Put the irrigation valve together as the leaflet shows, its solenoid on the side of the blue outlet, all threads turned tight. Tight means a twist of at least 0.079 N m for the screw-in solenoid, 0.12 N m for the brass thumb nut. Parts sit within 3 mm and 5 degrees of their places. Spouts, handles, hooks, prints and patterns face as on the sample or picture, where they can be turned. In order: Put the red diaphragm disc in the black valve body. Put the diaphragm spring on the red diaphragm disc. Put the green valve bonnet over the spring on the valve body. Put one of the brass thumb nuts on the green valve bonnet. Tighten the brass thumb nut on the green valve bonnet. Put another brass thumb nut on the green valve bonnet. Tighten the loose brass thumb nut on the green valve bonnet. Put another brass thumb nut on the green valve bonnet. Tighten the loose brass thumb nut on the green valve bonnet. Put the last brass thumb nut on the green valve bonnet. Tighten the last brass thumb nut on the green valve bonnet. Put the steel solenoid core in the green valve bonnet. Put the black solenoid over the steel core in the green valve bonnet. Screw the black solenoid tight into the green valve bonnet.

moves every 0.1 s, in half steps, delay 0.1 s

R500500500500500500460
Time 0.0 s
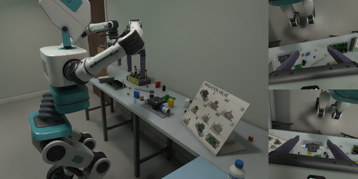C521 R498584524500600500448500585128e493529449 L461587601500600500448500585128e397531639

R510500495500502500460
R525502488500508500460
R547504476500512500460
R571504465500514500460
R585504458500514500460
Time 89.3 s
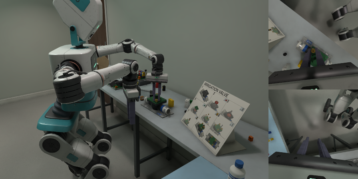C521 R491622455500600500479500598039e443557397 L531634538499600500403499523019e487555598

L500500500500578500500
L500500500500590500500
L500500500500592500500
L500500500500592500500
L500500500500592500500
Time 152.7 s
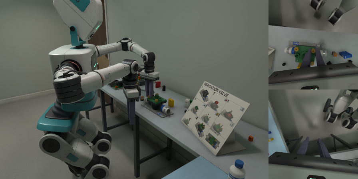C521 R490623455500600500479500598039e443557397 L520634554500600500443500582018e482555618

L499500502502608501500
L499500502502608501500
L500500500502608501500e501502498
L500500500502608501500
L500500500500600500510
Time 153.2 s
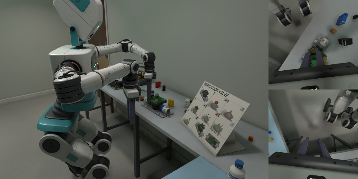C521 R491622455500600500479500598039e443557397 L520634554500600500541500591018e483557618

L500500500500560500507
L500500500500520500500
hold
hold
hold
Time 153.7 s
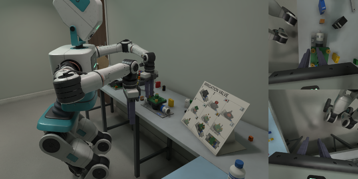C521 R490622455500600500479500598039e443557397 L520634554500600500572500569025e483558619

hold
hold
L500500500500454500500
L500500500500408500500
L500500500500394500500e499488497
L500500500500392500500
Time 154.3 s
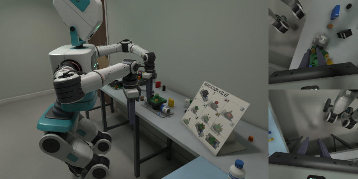C521 R491622455500600500479500598039e443557397 L520634554500600500525500597025e483557618

L500500500501392498500
L500500500500394500500
L500500500500394500500
L500500500500392500500e498488499
L500500500498392499500
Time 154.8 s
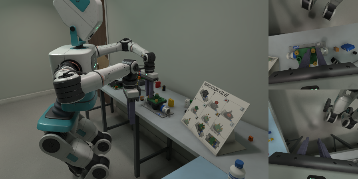C521 R491622455500600500479500598039e443557397 L520634554500600501429499571025e482555617

L500498500498392499500
L500500500500392500500
L500500500500392500500e499486494
L500500500500394500500
L500500500500394500500
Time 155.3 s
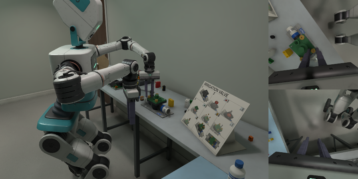C521 R490622455500600500479500598039e443557397 L520634554500600501403500475025e482552617

L500500500498392499500
L500500500501392498500
L500500500500392500500e498484496
L500500500500394500500
L500500500500394500500
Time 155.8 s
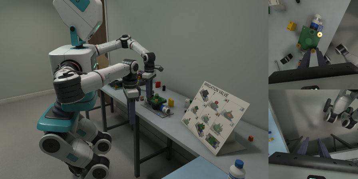C521 R491622455500600500479500598039e443557397 L520634554500600500472500404025e482548616

L500500500500392500500
L500500500500392500500e496482495
L500500500501392498500
L500500500501392498500
L500500500498394499500
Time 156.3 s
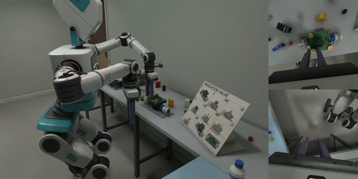C521 R490622455500600500479500598039e443557397 L520634554500600501568500427025e481544614

L500498500498394499500
L500500500500392500500e496478488
L500500500500392500500
L498500499500400500500
L500500500500438500500
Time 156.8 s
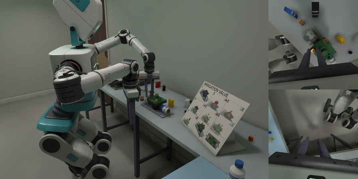C521 R491622455500600500479500598039e443557397 L520634554501600500598499519025e480539611

L500500500
hold
L500500500500500500489
hold
hold
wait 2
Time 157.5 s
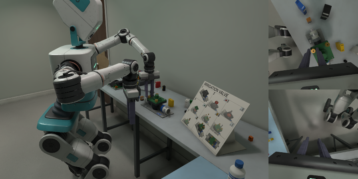C521 R491622455500600500479500598039e443557397 L520634554501600501596499528018e480539611

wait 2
L500500500499500502495
hold
L500500500500500500500
hold
L500500500500508500500
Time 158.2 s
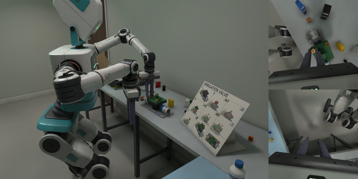C521 R491622455500600500479500598039e443557397 L520634554500600500596500528018e480539611

L500500500500546500500
L500500500500586500500
L500500500500604500500
L498500499500608500500
L498500499502608501500
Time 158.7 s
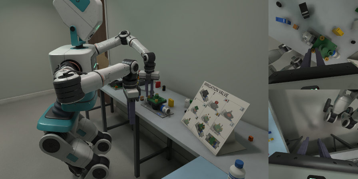C521 R491622455500600500479500598039e443557397 L520634554500600500589500454018e481543614

L498500499502608501500e502512504
L498500499500606500500
L497500501499606502500
L497500501499608502500
L497500501502608501500
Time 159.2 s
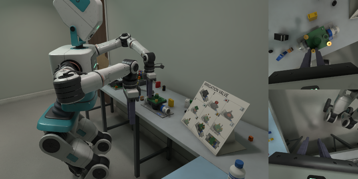C521 R491622455500600500479500598039e443557397 L520634554501600500506500400018e481548616

L497500501502608501500e502508501
L497500501502608501500
L499500502502608501500
L499500502501606503500
L499500502501606503500
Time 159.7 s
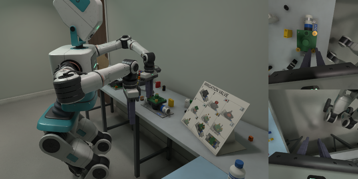C521 R491622455500600500479500598039e443557397 L520634554500600500417501444018e482551617

L499500502500608500500
L499500502500608500500e501506503
L499500502502608501500
L499500502502608501500
L499500502502606501500
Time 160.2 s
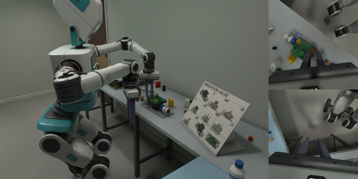C521 R491622455500600500479500598039e443557397 L520634554501600500410501543018e482554618

L499500502502606501500
L499500502502608501500
L499500502502608501500e501502498
L499500502502608501500
L499500502502608501500
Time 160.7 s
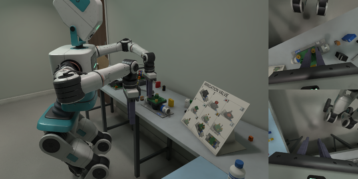C521 R491622455500600500479500598039e443557397 L520634554501600500491500600018e482556618

L499500502502606501500
L500500500502606501500
L500500500502600501510
L500500500500562500507
L500500500500520500500
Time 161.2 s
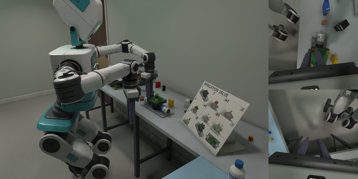C521 R491622455500600500479500598039e443557397 L520634554500600500571500570018e483559619

hold
hold
L500500500
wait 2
L500500500500456500500e499488497
L500500500501410498500
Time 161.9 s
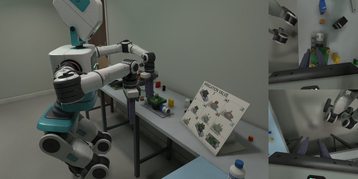C521 R490622455500600500479500598039e443557397 L520634554500600500568500573025e483558618

L500498500500394500500
L500500500500392500500
L500500500500392500500
L500500500498394499500
L500500500498394499500e499486497
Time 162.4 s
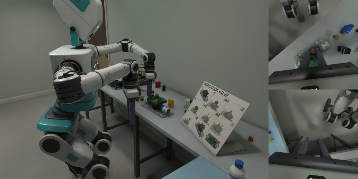C521 R491622455500600500479500598039e443557397 L520634554500600501474499597025e482556618

L500500500500392500500
L500500500500392500500
L500500500500394500500
L500500500498394499500
L498500499498392499500
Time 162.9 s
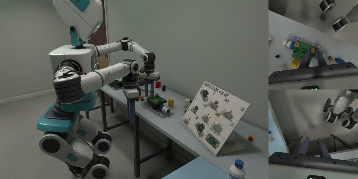C521 R491622455500600500479500598039e443557397 L520634554500600501404500527025e482554617

L498500499500392500500
L500500500500394500500e500484493
L502500501500394500500
L500500500500392500500
L500500500500392500500
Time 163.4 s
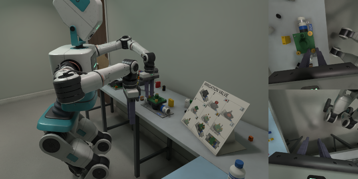C521 R491622455500600500479500598039e443557397 L520634554500600500427500431025e482550616

L501498498499394497500
L500500500501394498500e497482493
L499500502500392500500
L500500500498392499500
L500500500498402499500
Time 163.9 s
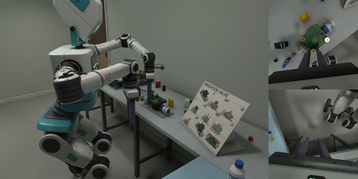C521 R490622455500600500479500598039e443557397 L520634554500600500522500402025e481547615

L500500500500440500500
L501500498500480500500
L500500500
L500500500500500500485
hold
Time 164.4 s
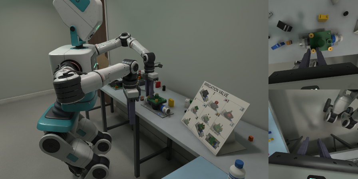C521 R491622455500600500479500598039e443557397 L520634554501600500556500417025e481546615

hold
hold
L498500499502508501500
L498500499502542501500
L498500499500580500500e501506503
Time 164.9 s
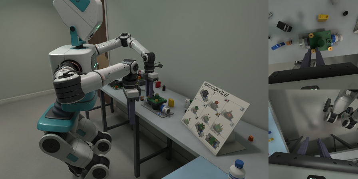C521 R491622455500600500479500598039e443557397 L520634554501600501550500414018e481546615

L499500502499596502500
L499500502501598503500
L499500502502598501500
L498500499500598500500
L499500502500600500500
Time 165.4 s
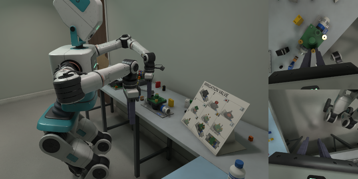C521 R491622455500600500479500598039e443557397 L520634554500600500462500407018e482550616

L499500502500600500500e501506503
L499500502502598501500
L499500502502598501500
L499500502500598500500
L499500502500598500500
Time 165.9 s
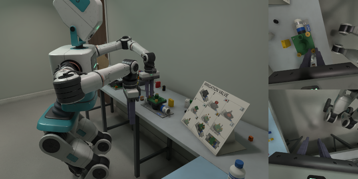C521 R491622455500600500479500598039e443557397 L520634554500600500403500477018e482553617

L499500502502600501500
L499500502502600501500e502502497
L499500502502598501500
L499500502502598501500
L499500502502598501500
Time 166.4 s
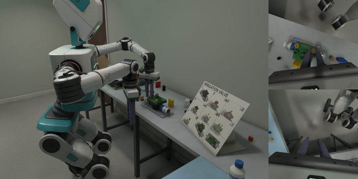C521 R491622455500600500479500598039e443557397 L520634554501600500425500566018e482555618

L499500502502598501500
L499500502502598501500
L500500500502600501500
L500500500502600501500e501504498
L500500500500594500500
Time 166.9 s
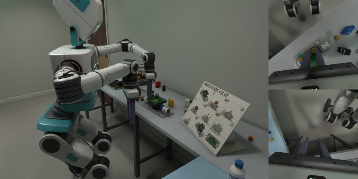C521 R490622455500600500479500598039e443557397 L520634554500600500510500600019e483558618

L500500500500558500500
hold
hold
hold
L500500500501502498510
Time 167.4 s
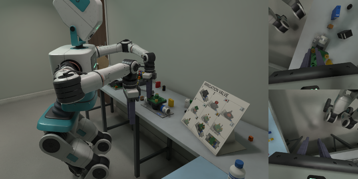C521 R490622455500600500479500598039e443557397 L520634554500600500543500590018e483558618

L500500500501502498507
L500500500500502500500
hold
hold
hold
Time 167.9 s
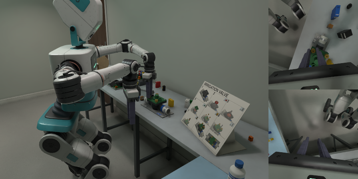C521 R490622455500600500479500598039e443557397 L520634554500600500544500590025e483558618

L500490500
L499476502
L500454512500500500515
L499432528
L494428549500494500500
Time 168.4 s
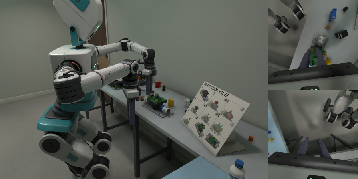C521 R491622455500600500479500598039e443557397 L520624557500600500544500590025e481554621

L491438568500484500500e466468552
L491448583500474500500e460472558
L491452587500466500500
L491454587501462503500
L492454586501462503500
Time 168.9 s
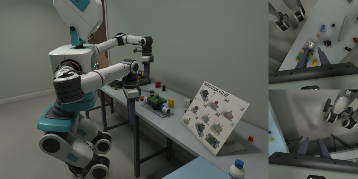C521 R490622455500600500479500598039e443557397 L518609579501600500519500598040e469547637

L492454586502464501500
L491454587501464498500
L491454587500462500500e454488537
L491454587502462501500e456486531
L492456586502464501500
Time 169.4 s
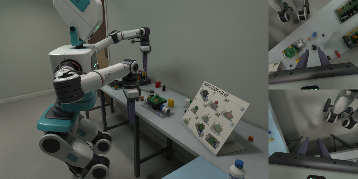C521 R490622455500600500479500598039e443557397 L515596604501600500483500598040e457544648

L490456584502464501500
L492462571500466500500
L496474550500472500500
L499486528502482501500
L500496512
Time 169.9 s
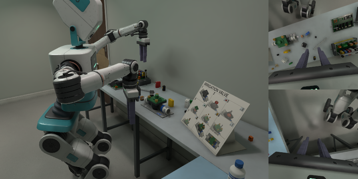C521 R491622455500600500479500598039e443557397 L514587620500600500456500590040e450544653

hold
L500500500
hold
B497500495
B488500482
L499498497 B477501464
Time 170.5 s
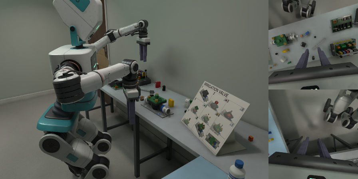C521 R489622454500600500480500598039e437557396 L514588619500600500457500590040e451544651

R497498498 B468501450
R497500498 L499498497 B464502443
R498500499 B465502444
L500502500 B470501453
B479501468
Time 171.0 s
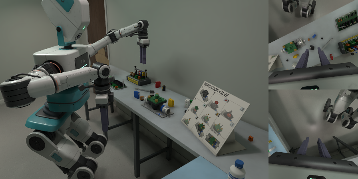C521 R454622439501600500500500600039e392557393 L511587596500600500475500597040e456544640

L501502503 B492501485
R503500502 B505500492
B518499484
B530499470
L502500497 B540499458
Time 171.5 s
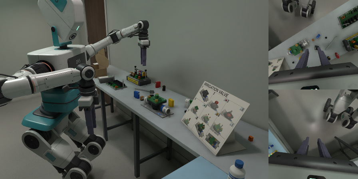C521 R448622434501600500507500600039e386557391 L517587586500600500483500599040e469544633

B549498448
B556497440
R499502497 L502500497 B560496435
B562496433
L498500499 B561496434
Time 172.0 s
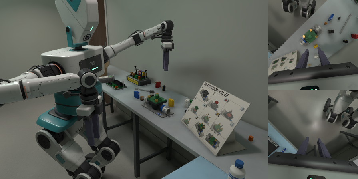C521 R453622412501600500529500596039e383557383 L554587544500600500505500600040e520544599

B558496437
B552497443
B545498451
B535499462
B524499474
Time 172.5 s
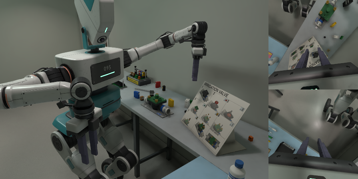C521 R453622389500600500549500587039e378557377 L581588496500600501527499596040e557544560

R501498503 L498498503 B512499487
L499498504
hold
R500500500
hold
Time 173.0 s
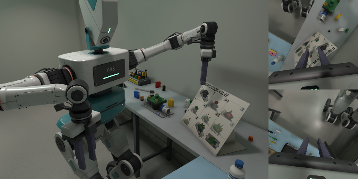C521 R453622385500600500552500585039e378557376 L584587489500600500530500595040e560544556

hold
hold
L513500509500492500500
L531500522500484500500
L551500538500478500500
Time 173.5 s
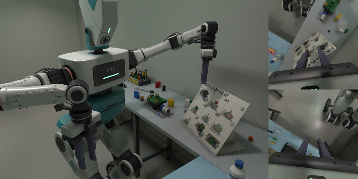C521 R453622385500600500552500585039e378557376 L587587491500600500524500597040e560544557

L570500550500474500500
L579502559500474500500
L580504560500474500500
L580516557501474498500
L575532554501474498500
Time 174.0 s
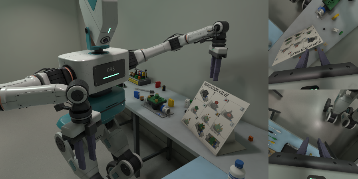C521 R453622385500600500552500585039e378557376 L608589506499600500499500600040e561547558

L565554547501474498500
L558570540501474498500e502518504
L551578536501474498500
L546582532499474497500
L542588530499472497500
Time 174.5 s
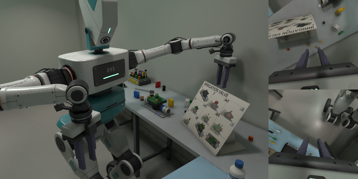C521 R453622385500600500552500585039e378557376 L624608517499600500474500597040e562553558

L539588528501472498500
L530590520501474498500
L523594515499474497500
L515596510498474499500
L508592505500476500500
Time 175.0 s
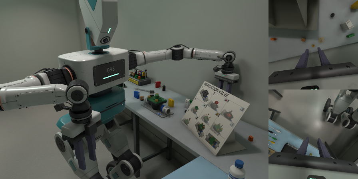C521 R453622385500600500552500585039e378557376 L631634523500600500450500586040e564563556

L504568501501478498500
L500542500498484499500
L500520500498492499500
hold
L501502498
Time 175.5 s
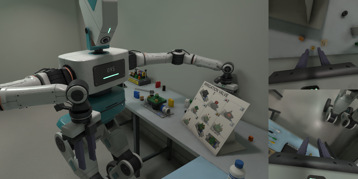C521 R453622385500600500552500585039e378557376 L632645523500600500439500579040e564567555

L500500500500500500500
hold
hold
hold
L501512498
L499524497502500501500
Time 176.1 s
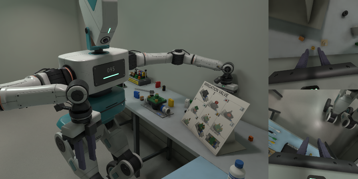C521 R453622385500600500552500585039e378557376 L632646523500600500439500579040e564568555

L499536497
L500540500
L500532500
L500522500
hold
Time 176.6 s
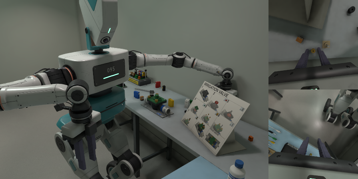C521 R453622385500600500552500585039e378557376 L632655523500600501439499579040e565572552

L500504500
L500500500500500500475
hold
hold
hold
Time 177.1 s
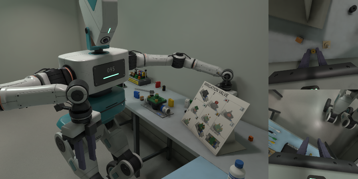C521 R453622385500600500552500585039e378557376 L632655523500600501439499579019e565572552

hold
hold
L500500500500500500495
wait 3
L500482500
L500460500
L496432499
L490412501500498500500e494458524
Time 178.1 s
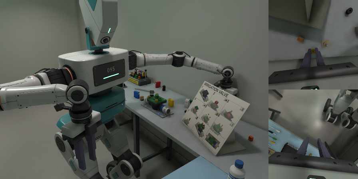C521 R453622385500600500552500585039e378557376 L632647523500600501439499580019e564568554

L476404504499488502500e488454537
L460410507499478502500
L439426513500470500500
L421442515500464500500
L408462516501462503500
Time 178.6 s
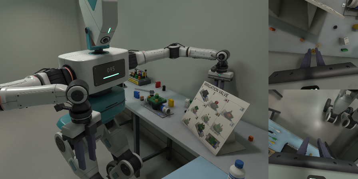C521 R453622385500600500552500585039e378557376 L618624525501600500423501564019e558560571

L403478518501464503500
L400492518501464503500
L397500519498462503500
L397502519498462503500
L397500519501462503500
